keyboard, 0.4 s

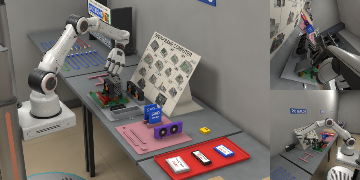R -134 1006 2290, -37 88 -28, 16 -24 -96, 6, tips 21 47 176, 23 86 178, 9 61 104, -14 57 93, -30 56 84. Base. Camera 1888, 0 42 91, 100 0 0

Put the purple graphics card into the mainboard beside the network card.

> a25 r41 s12 x1 ring 0 0 1
